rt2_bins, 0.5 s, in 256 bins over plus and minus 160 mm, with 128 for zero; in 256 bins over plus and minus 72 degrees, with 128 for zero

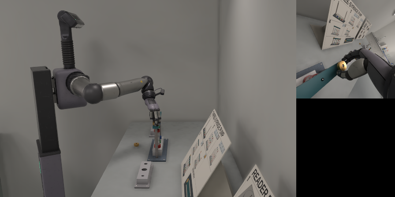R 355 -458 189, -1 0 -100, -13 -99 0, 30, tips 12 18 104, 20 60 105, 5 61 105, -8 34 51. Base. Camera -210 -1712 604, 38 90 -21, 92 -40 -4

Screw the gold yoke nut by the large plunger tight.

0 128 127 128 129 127 206 160 128 128 128 128 129 128 128 128 128 128 128 129 128 128 128
